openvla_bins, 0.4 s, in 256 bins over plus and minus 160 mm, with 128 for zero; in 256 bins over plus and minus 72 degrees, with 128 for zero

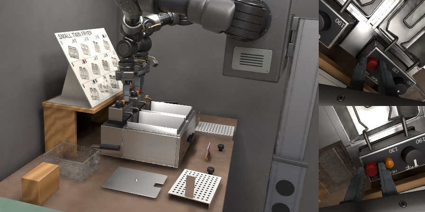R -95 -82 1564, -6 95 29, -41 24 -88, 24. L -141 -35 1403, -6 96 28, 24 29 -93, 20. Base. Camera 1378, 6 -96 -29

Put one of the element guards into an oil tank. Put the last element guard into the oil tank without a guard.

129 114 124 128 128 128 81 130 109 120 128 126 127 81 128 128 128
